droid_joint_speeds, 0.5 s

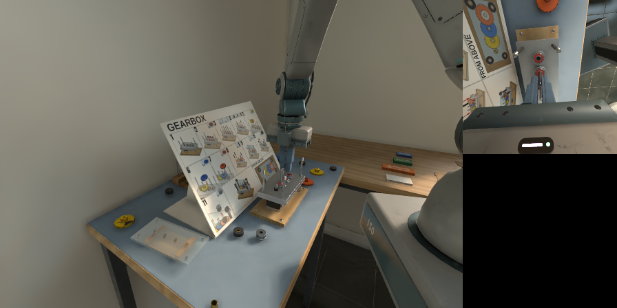R joints 14 29 -35 128 32 32 37, 336 -267 964, 0 1 -100, -94 34 0, 6. Torso joints 599. Base. Camera 345 320 1231, 24 -90 -37, -97 -25 -1

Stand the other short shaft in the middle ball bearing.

[0.01, 0.01, 0.01, 0.00, 0.01, -0.01, -0.01, 0.85, 0.000, 0.000, 0.000, 0.000]
